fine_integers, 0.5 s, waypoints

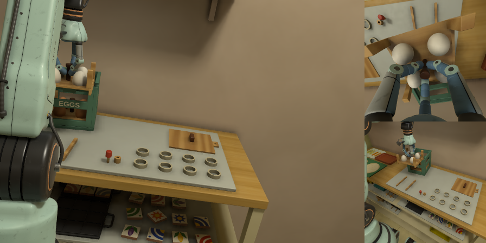R 461 43 234, -2 0 -100, 62 78 -2, 8, tips 0 -13 145, 10 6 146, -10 6 146. Base. Camera -518 -192 488, 93 -13 -35, -7 -98 18
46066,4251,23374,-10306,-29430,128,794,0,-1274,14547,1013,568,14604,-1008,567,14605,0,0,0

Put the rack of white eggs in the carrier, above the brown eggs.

46956,4383,23436,-10306,-29432,134,0,0,37,13791,-842,-520,13330,830,-527,13348,9,-5,-2
